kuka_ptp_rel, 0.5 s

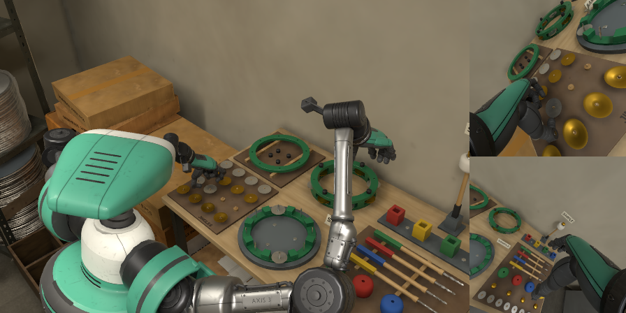R joints 132 59 -75 89 -94 98 -151, 536 -307 417, 0 0 -100, 100 0 0, 96, tips 15 -12 123, 21 106 124, 4 106 125, -13 107 122, -28 104 102. L joints 90 77 -89 116 67 -47 26, 529 268 36, 0 1 -100, -94 35 0, 32, tips 16 -15 108, 16 -79 109, 6 -43 74, -10 -41 66, -22 -40 59. Torso joints 173. Base. Camera -223 -769 1107, 52 61 -60, 73 -68 -6

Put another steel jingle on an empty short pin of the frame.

L: PTP_REL {A1 -1.85, A2 -0.76, A3 -0.78, A4 -0.70, A5 -2.37, A6 1.92, A7 1.27}
L: GRIP(31.7)
